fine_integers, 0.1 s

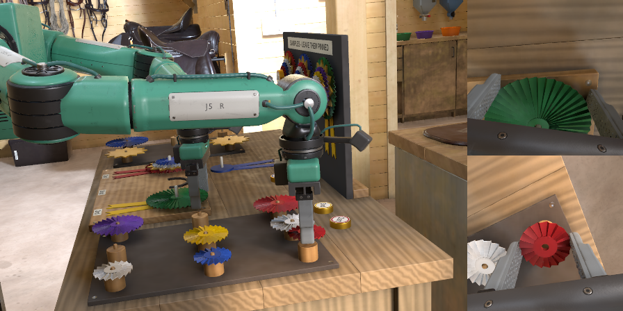R 629 -624 942, 0 0 -100, -27 -96 0, 57. L 491 -280 909, 0 0 -100, -26 -97 0, 103. Base. Camera 401 -1429 1281, 14 96 -24, 98 -17 -8
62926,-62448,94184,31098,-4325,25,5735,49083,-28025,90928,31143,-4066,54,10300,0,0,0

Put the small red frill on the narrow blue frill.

62917,-62444,94169,31098,-4328,23,5245,49016,-28009,90911,31145,-4074,54,11000,3,-10,-4
